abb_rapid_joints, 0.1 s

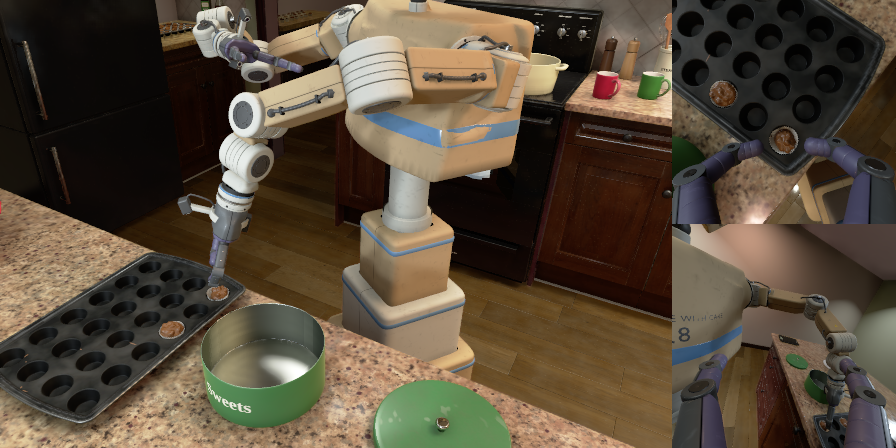R joints 58 41 -30 108 -61 46 140, 320 -81 361, -30 95 -7, 91 30 30, 126, tips 0 -74 146, 0 74 147. L joints 104 18 -124 80 -50 3 -131, 539 195 64, 32 -9 -94, -27 -96 0, 41, tips 0 29 130, 0 -29 131. Torso joints 581. Camera 670 1000 616, -37 -79 -49, -91 42 0
T_ROB_R: MoveAbsJ [58.3,40.8,-30.0,107.5,-61.4,45.7,140.1], vmax, fine, tool0;
T_ROB_R: g_MoveTo 126.1;
T_ROB_R: Set_thumb [0.0,-74.4,146.1];
T_ROB_R: Set_index [0.0,73.6,146.7];
T_ROB_L: MoveAbsJ [103.8,18.4,-123.7,79.6,-49.7,2.9,-131.4], vmax, fine, tool0;
T_ROB_L: g_MoveTo 41.1;
T_ROB_L: Set_thumb [0.0,29.1,130.0];
T_ROB_L: Set_index [0.0,-28.7,130.6];
Set_torso [580.7];

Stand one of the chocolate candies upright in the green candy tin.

T_ROB_L: MoveAbsJ [101.3,18.2,-124.3,78.8,-48.0,1.3,-132.0], vmax, fine, tool0;
T_ROB_L: g_MoveTo 41.5;
T_ROB_L: Set_thumb [0.0,29.3,130.6];
T_ROB_L: Set_index [0.0,-28.9,130.5];
